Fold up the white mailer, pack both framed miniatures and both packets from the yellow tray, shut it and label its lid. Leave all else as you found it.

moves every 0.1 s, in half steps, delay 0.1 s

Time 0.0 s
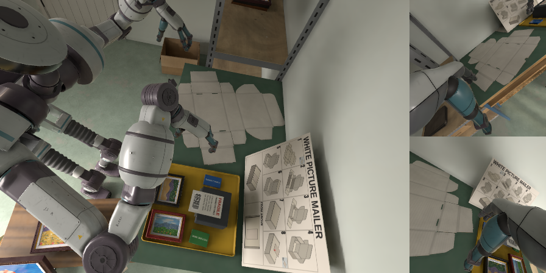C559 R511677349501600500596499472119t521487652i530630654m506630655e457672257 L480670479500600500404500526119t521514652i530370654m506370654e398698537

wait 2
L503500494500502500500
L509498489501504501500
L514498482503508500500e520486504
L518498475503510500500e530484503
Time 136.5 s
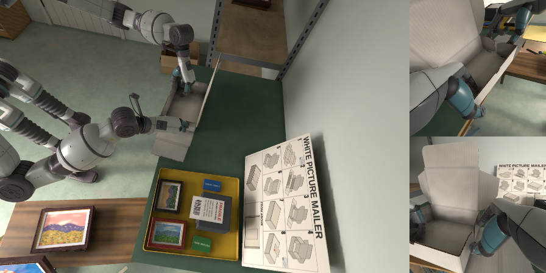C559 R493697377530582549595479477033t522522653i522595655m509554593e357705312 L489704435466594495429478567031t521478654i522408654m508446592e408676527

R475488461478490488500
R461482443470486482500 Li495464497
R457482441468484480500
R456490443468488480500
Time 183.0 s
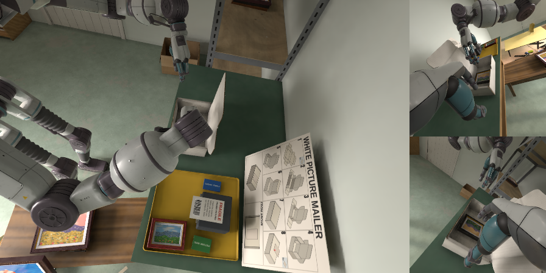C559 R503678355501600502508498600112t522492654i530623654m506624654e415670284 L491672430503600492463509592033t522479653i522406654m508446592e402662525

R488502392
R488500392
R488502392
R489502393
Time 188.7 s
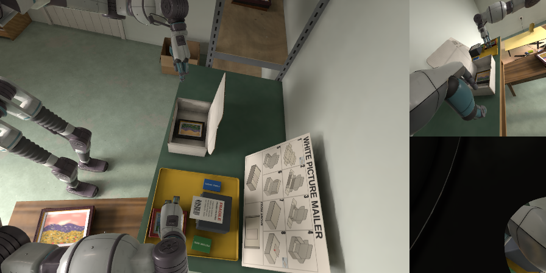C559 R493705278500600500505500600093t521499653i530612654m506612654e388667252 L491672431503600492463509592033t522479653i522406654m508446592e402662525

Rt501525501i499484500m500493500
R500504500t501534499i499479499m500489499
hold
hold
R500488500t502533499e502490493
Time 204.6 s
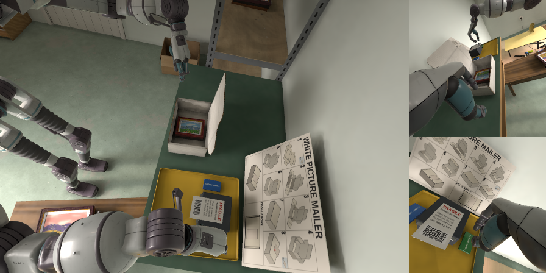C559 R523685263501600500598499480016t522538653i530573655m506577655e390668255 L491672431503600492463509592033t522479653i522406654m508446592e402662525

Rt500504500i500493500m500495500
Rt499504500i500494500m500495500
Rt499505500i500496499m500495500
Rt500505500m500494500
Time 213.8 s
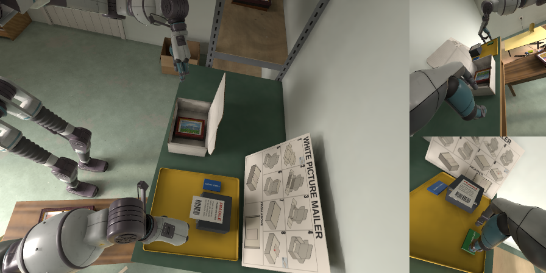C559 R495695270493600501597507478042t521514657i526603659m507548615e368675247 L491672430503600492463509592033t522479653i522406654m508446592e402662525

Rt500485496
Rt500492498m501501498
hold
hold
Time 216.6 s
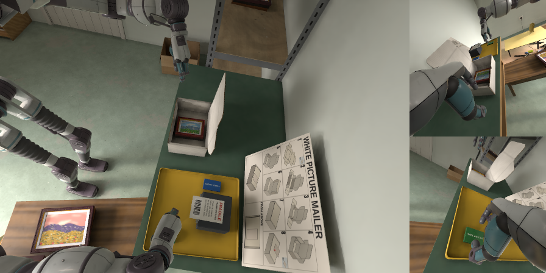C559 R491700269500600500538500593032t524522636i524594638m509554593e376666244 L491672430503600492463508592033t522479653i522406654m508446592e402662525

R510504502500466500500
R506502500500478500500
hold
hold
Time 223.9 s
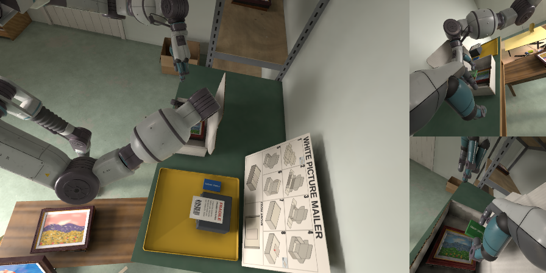C559 R517690386500600500528500596024t524527634i525587635m509556579e424669304 L491672431503600492463509592033t522479653i522406654m508446592e402662525

R500554500e487516498
R500542500
R500526500
R500520500
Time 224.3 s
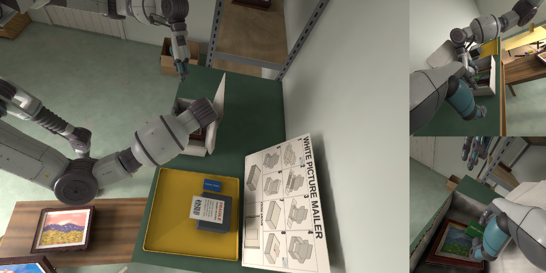C559 R517700386500600500528500596024t524527634i525587635m509556579e422672304 L491672430503600492463509592033t522479653i522406654m508446592e402662525

R500514500
hold
R500502500
hold
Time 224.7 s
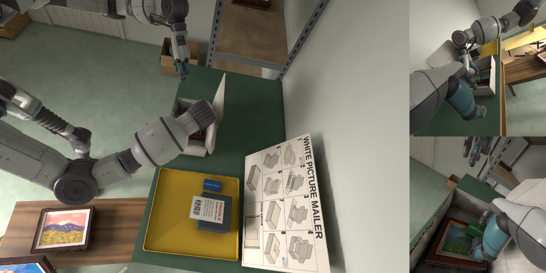C559 R517702386500600500528500596024t524527634i525587635m509556579e421673304 L491672430503600492463509592033t522479653i522406654m508446592e402662525

hold
Rt500503499i501496499
Rt500501500i500499500
Rt500499500i500501500
hold
Rt500498500i500501500
hold
Rt499495503i499505500m500500501
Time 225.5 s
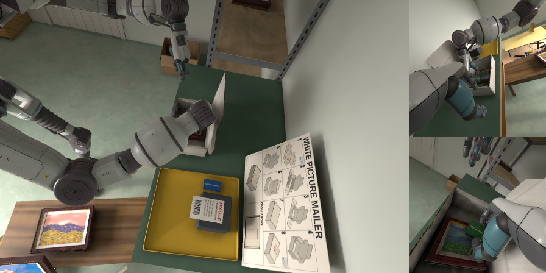C559 R517702386500600500528500596027t524525634i525589636m509556579e421674304 L491672430503600492463509592033t522479653i522406654m508446592e402662525

Rt498491509i497510507m500499506
Rt497494507i498508507m500500507
Rt498499503i499503505m500500507
Rt501501500m500500507
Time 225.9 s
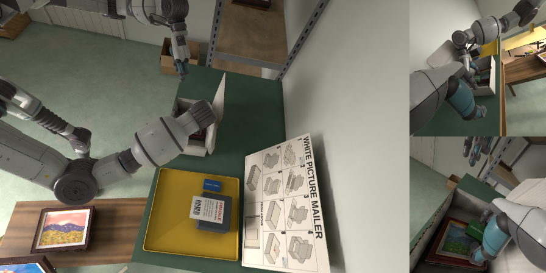C559 R517702386500600500528500596039t522518641i523598642m509555585e421674304 L491672430503600492463509592033t522479653i522406654m508446592e402662525

Rt500501500m500499506
Rm500499505
R500500500t501500500
R500498500
hold
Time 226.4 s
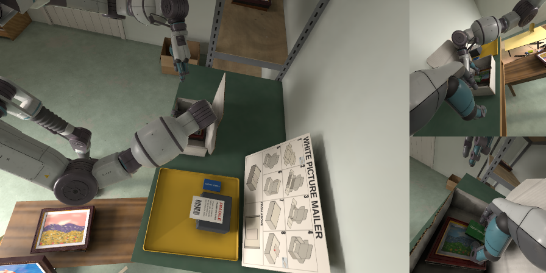C559 R517702386500600500528500596036t522520641i523597643m509554593e421673304 L491672430503600492463509592033t522479653i522406654m508446592e402662525

R500492500
R500484500
R500466500
R500448500
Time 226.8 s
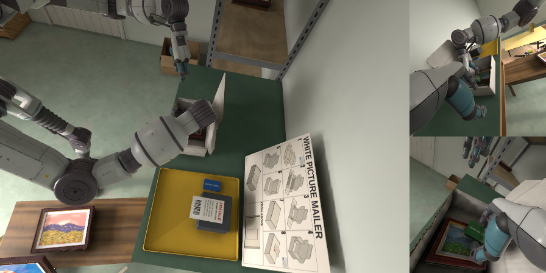C559 R517701386500600500528500596036t523520641i523597643m509554593e421673304 L491672430503600492463509592033t522479653i522406654m508446592e402662525

R500430500
R500420500
R500434500
R500464500
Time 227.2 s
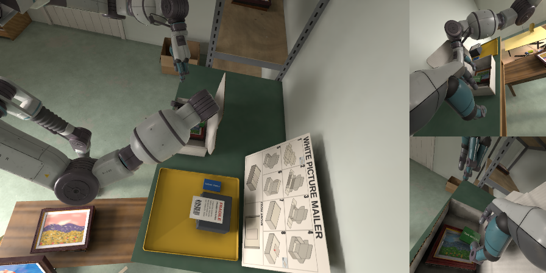C559 R517688386500600500529500596036t523520641i523597643m509554593e424668303 L491672430503600492463509592033t522479653i522406654m508446592e402662525

hold
hold
hold
R490498460499516501500t500502496i500498497
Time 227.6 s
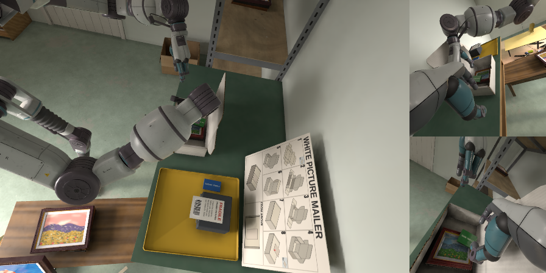C559 R517683386500600500528500596036t523520641i523597643m509554593e426667303 L491672430503600492463509592033t522479653i522406654m508446592e402662525

R481498420497530503500t500505499i501495499m500500499
R476498391496538504500t500500498i500499498m499500500
R475498393497538506500t500502500i500497500
R475498396496540504500t501507498i501493498m500500497
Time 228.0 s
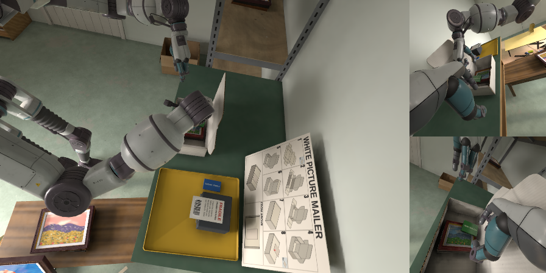C559 R514683373498600499544502590031t523523639i523594641m509554593e420670293 L491672431503600492463509592033t522479653i522406654m508446592e402662525

R475500398496540504500t501500500i500500499m500501500
R475498398496538504500t500503500i500498499m500500498
R476498397497538506500t500496499i500505499m500500502
R478500396495538507500t500497498
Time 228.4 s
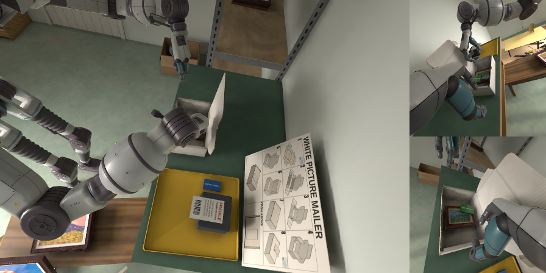C559 R508682351495600497567505574028t524525639i524592640m508554592e409672279 L491672431503600492463509592033t522479653i522406654m508446592e402662525

R479500397494538505500i500503499
R486498402494538505500
R498498409496538504500
R522500420496538504500
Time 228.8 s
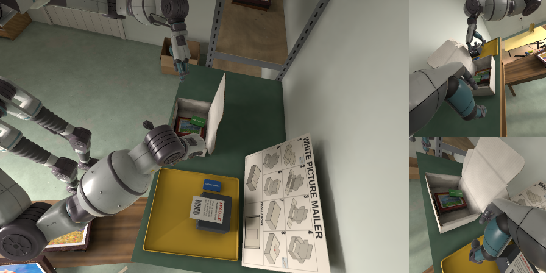C559 R504682328491599497586510550032t524522637i524594638m508554593e398672265 L491672430503600492463509592033t522479653i522406654m508446592e402662525

R544504433496538504500
R567516449496534504500
R574536465496528504500
R559562484496516501500
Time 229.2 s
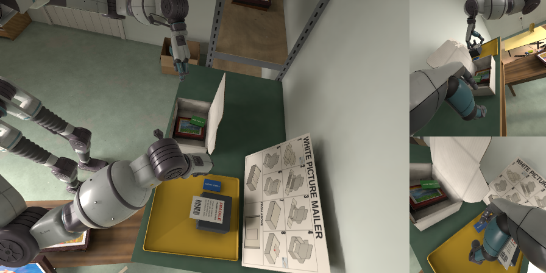C559 R511683316487599498595513528032t524522637i524594638m508554593e400670266 L491672430503600492463509592033t522479653i522406654m508446592e402662525

R536574497
R513556502497502497500
R504522502
hold
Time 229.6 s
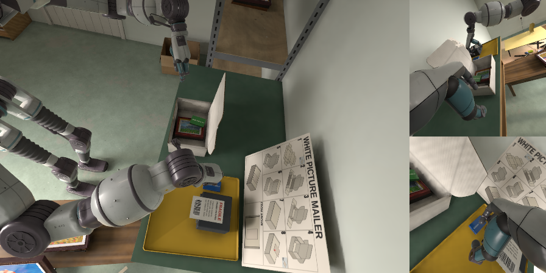C559 R519695313485599497597515521032t524522637i524594638m508554593e402673270 L491673430503600492463508592033t522479653i522406654m508446592e402662525

hold
hold
hold
R502526496
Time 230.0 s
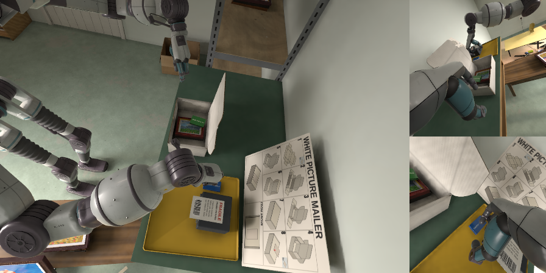C559 R520695314487599497597514521032t524522637i524594638m508554593e402673270 L491672430503600492463509592033t522479653i522406654m508446592e402662525

R503548492
R502554493
R502536496 L500500500
R500520500
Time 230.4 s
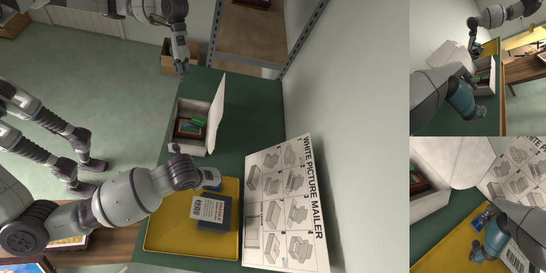C559 R520703312486599497597514521032t524522637i524594638m508554593e400675271 L491672430503600492463509592033t522479653i522406654m508446592e402662525

R497510500
R486504499500496500500
R472504496500494500500
R459504494501492501500
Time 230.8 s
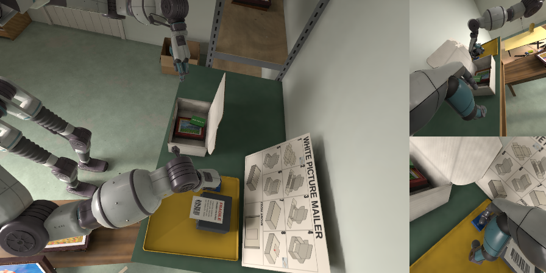C559 R519705312487599497597513521032t524522637i524594638m508554593e399676270 L491672431503600492463509592033t522479653i522406654m508446592e402662525

R454504491501490501500
R452502489500490503500e465500467
R454500491499490501500
R454498494500490500500
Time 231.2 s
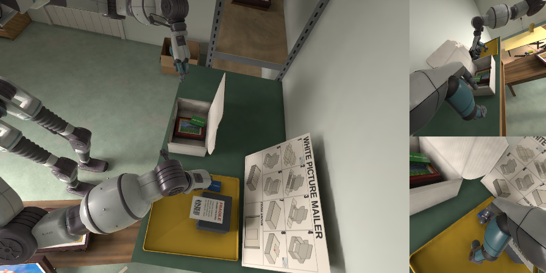C559 R510706311487599496595514528032t524522637i524594638m508554593e392677265 L491672430503600492463509592033t522479653i522406654m508446592e402662525

R454502494501488501500
R454500491501486501500
R454500488501482501500
R455500490501478501500
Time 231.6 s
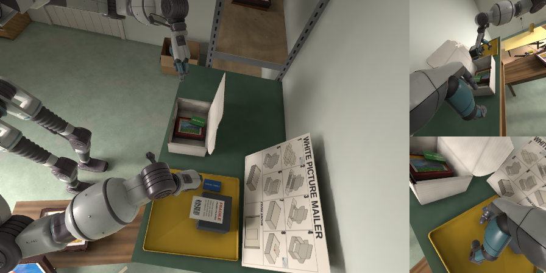C559 R501705309488599495593514535032t524522637i524594638m508554593e384677259 L491672431503600492463509592033t522479653i522406654m508446592e402662525

R457498488501478501500
R461500490501480501500
R468498492500482500500
R483494496500488500500
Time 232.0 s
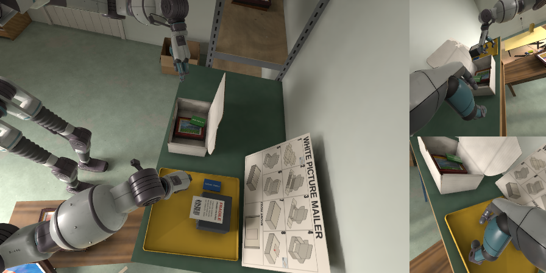C559 R491705307488599493585514550032t524522637i524594638m508554593e376676253 L491672430503600492463509592033t522479653i522406654m508446592e402662525

R496488498501490501500
R507474505501484501500
R511466506501476501500
R514474509504468499500
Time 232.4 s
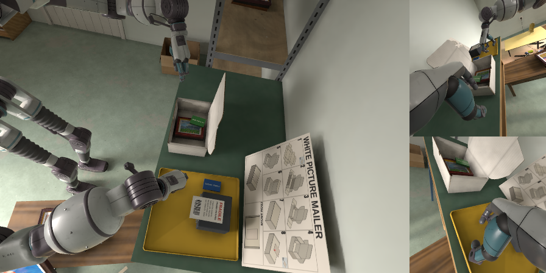C559 R490703307489599492581513557032t524522637i524594638m508554593e377675252 L491672430503600492463509592033t522479653i522406654m508446592e402662525

R514488506506464497500
R514498506506462497500
R514500506506462497500
R514504506506462497500
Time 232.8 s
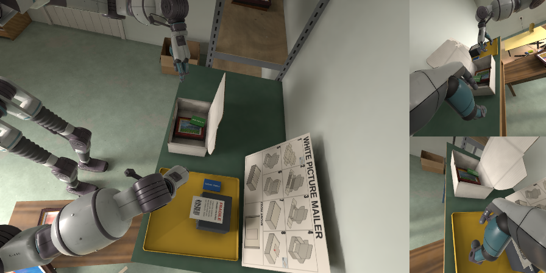C559 R493699308492599492565511575032t524522637i524594638m508554593e383672253 L491672430503600492463509592033t522479653i522406654m508446592e402662525

R514502506506462497500
R514502506507462499500
R514502506507462499500
R514502506506462497500
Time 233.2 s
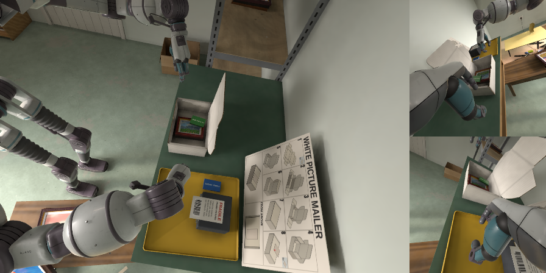C559 R496700310496600495542506591032t524522637i524594638m508554593e388671256 L491672431503600492463509592033t522479653i522406654m508446592e402662525

R514502506506464497500
R514502506506464497500
R514502506506462497500
R514502506506462497500
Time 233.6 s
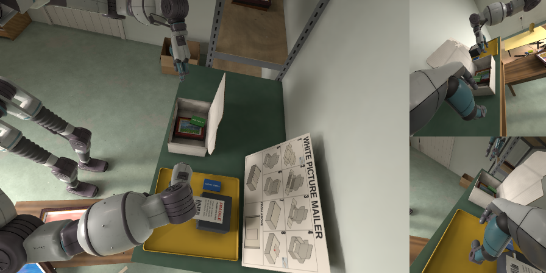C559 R499700311498600499517502599032t524522637i524594638m508554593e395669260 L491672430503600492463508592033t522479653i522406654m508446592e402662525

R514502506504464499500
R510502505501478499500
R504498502500492500500
hold
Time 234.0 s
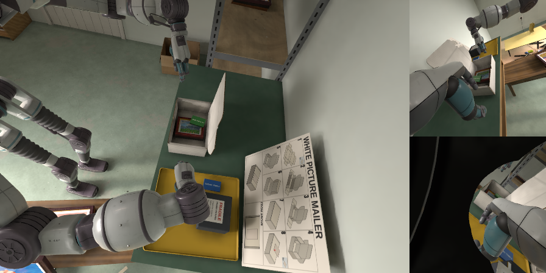C559 R502701313500600502493498600032t524522637i524594638m508554593e402667265 L491672431503600492463508592033t522479653i522406654m508446592e402662525

hold
R501500501500516500500t499498503i499501503
R503500503500530500500t497495508i498505508
R501498501500538500500t498492513i498507513
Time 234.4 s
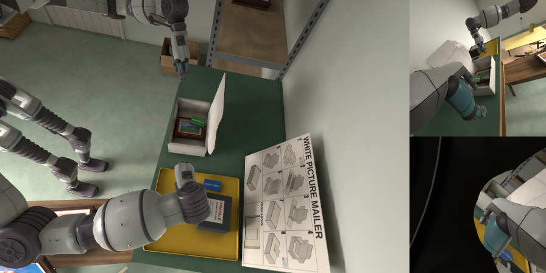C559 R502700313500600502496498600033t524521637i524595639m508554593e402667264 L491672431503600492463509592033t522479653i522406654m508446592e402662525

R501496501500540500500t499493512i499508512
R500498503500540500500t501492508i500504507
R503498503500540500500t503497503i500504503
R503496503500540500500e470510482
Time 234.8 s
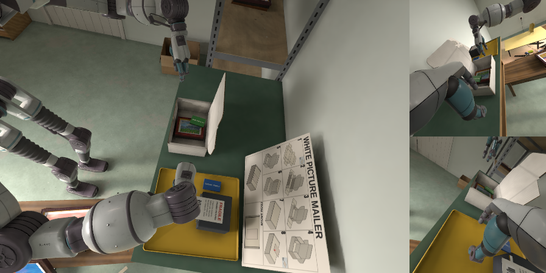C559 R502700313500600501524499597048t522512652i522605654m508554593e396670261 L491672430503600492463509592033t522479653i522406654m508446592e402662525

R503496503500538500500t501498501
R500498503500538500500t499498500
R501498504500538500500t497498500
R503498503499540499500t498500500
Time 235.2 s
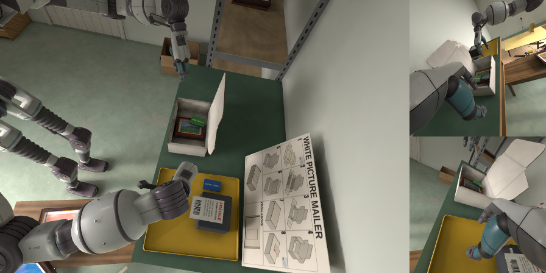C559 R503699314500600501549499587052t524509653i521607655m508554593e390672258 L491672430503600492463509592033t522479653i522406654m508446592e402662525

R503498503499540499500
R503496503500538500500
R503498503500538500500
R506496503499538499500
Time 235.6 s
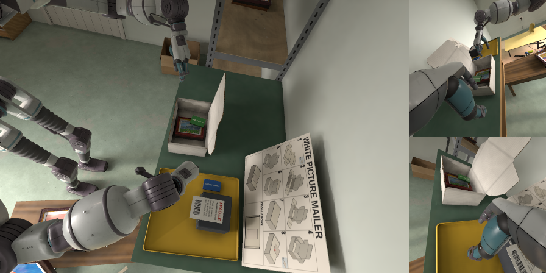C559 R503699315500600501572500570052t522509653i521607655m508554593e386675257 L491672431503600492463509592033t522479653i522406654m508446592e402662525

R506498503499538499500
R507498505500538500500
R508498503499540501500
R514498503497540500500
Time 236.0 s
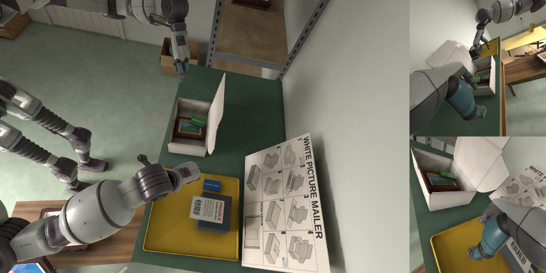C559 R504698315500600501588499548052t522509653i521607655m508554593e384677259 L491672430503600492463509592033t522479653i522406654m508446592e402662525

R520500504497538500500
R541502503499538501500
R564502501497538500500
R579504503497538500500
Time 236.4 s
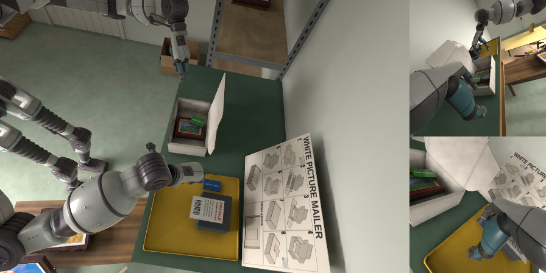C559 R509698315500600501598500522052t522509653i522607655m508554593e387680263 L491672430503600492463509592033t522479653i522406654m508446592e402662525

R585504504497538500500
R586504502499540499500
R581502502499538499500
R551502502497524500500
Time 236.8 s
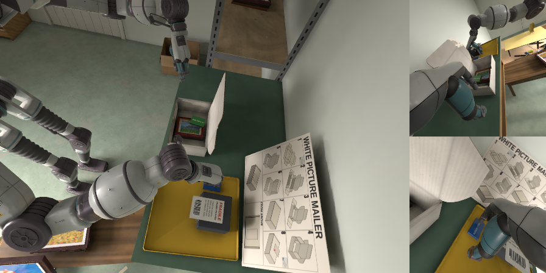C559 R526699315499600501600501494052t522509653i522607655m508554593e399680275 L491672431503600492463508592033t522479653i522406654m508446592e402662525

hold
hold
hold
hold
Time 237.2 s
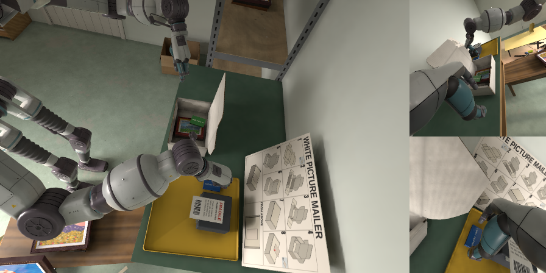C559 R532699315499600500599501483052t522509653i522607655m508554593e404678280 L491672430503600492463509592033t522479653i522406654m508446592e402662525

hold
R501502501
R503502500
hold
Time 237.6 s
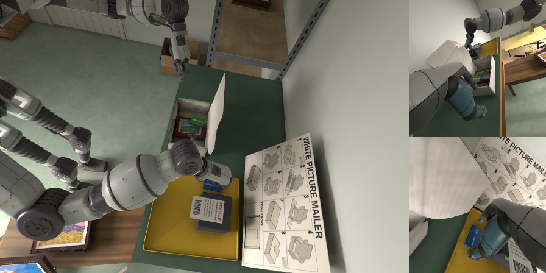C559 R532699316499600500599501484052t522509653i522607655m508554593e404679280 L491672431503600492463509592033t522479653i522406654m508446592e402662525

hold
hold
R499510499
R500522497500500497500
R499530496
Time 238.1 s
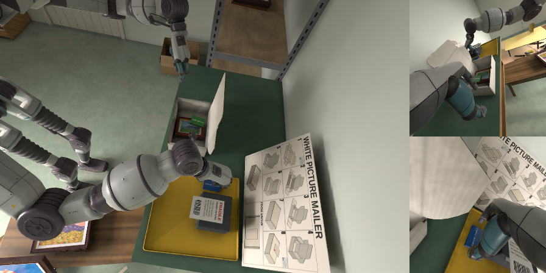C559 R532699315500600500599500484052t522509653i522607655m508554593e404679281 L491672431503600492463509592033t522479653i522406654m508446592e402662525

R499526496
R499516496
hold
hold
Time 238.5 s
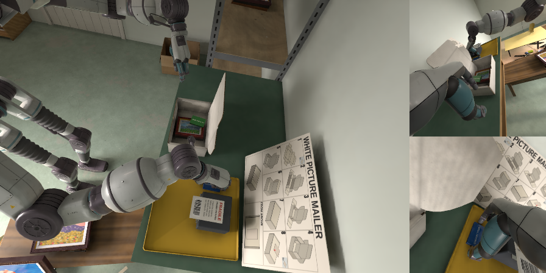C559 R532704315501600500599499484052t522509653i522607655m508554593e402681281 L491672430503600492463509592033t522479653i522406654m508446592e402662525

hold
Rt500503499i500496499
Rt500505496i500495497
R500502500t500506495i500494495
Rt500505493i500495492
Rt500502496i500498496
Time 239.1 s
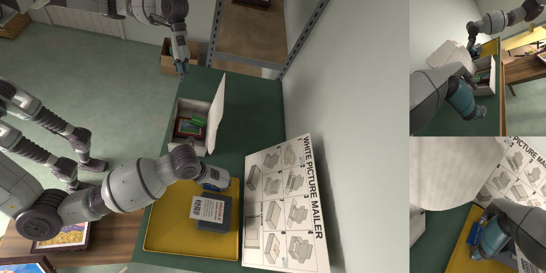C559 R532705314501600500599499484044t522514650i522602652m508554593e402681280 L491672430503600492463509592033t522479653i522406654m508446592e402662525

Rt500501504i500499502m500500499
Rt500503505i501494497m500500497
Rt500506499m500499496
R500504500t500507495m500500496
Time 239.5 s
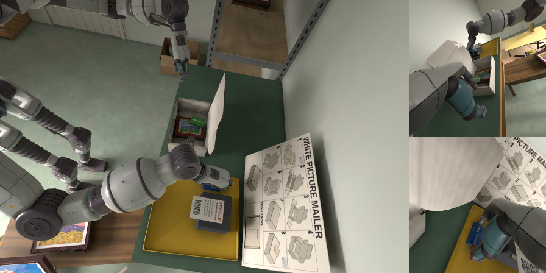C559 R532704315501600500599499484041t522515650i522599649m508554592e402681280 L491672431503600492463509592033t522479653i522406654m508446592e402662525

R501506499m500500496
R500508500t500503498m500500496
R500510500m500500497
R500512500t500502500m500501498
